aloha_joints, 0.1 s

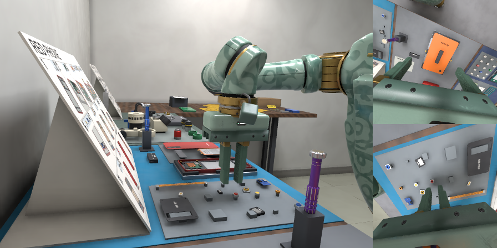R joints 101 33 -81 105 -136 120 -50, 531 -125 40, -1 -1 -100, 99 -16 -1, 17. L joints 138 44 -95 97 159 -128 101, 535 225 234, 0 0 -100, 0 100 0, 110. Torso joints 143. Base. Camera 807 268 221, -40 -90 -18, -91 40 5
[2.412, 0.766, -1.657, 1.696, 2.773, -2.241, 1.762, 1.00, 1.767, 0.569, -1.410, 1.829, -2.368, 2.091, -0.873, 0.15, 0.143, 0.000, 0.000, 0.000]

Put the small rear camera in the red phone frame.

[2.414, 0.766, -1.657, 1.698, 2.775, -2.241, 1.764, 1.00, 1.741, 0.534, -1.392, 1.822, -2.398, 2.099, -0.847, 0.15, 0.142, 0.000, 0.000, 0.000]
